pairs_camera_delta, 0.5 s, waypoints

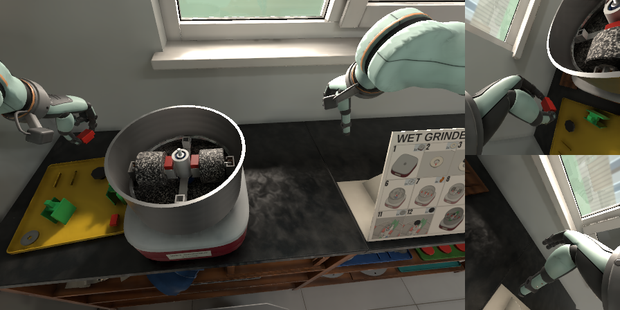R 229 -87 442, 25 62 75, -7 -76 65, 81, tips 13 -11 103, 18 89 104, 3 89 105. L -315 -45 428, -23 59 78, -31 71 -63, 16, tips 13 -20 104, 12 -58 105, 6 -38 53. Base. Camera 561, 1 -66 -75

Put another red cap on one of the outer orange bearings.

R: position x=+1 y=+0 z=+1 rotation rx=+0.0 ry=-0.1 rz=+0.0 thumb thumb_x=+0 thumb_y=+0 thumb_z=+0 index index_x=+0 index_y=+0 index_z=+0 middle middle_x=+0 middle_y=+0 middle_z=+0 | L: position x=+88 y=+5 z=-47 rotation rx=-0.5 ry=-13.0 rz=-15.2 grip=-15 thumb thumb_x=+1 thumb_y=-13 thumb_z=-3 index index_x=+2 index_y=+12 index_z=-3 middle middle_x=+0 middle_y=+0 middle_z=+1 | base forward=+0 left=+0 turn_left=+0.0
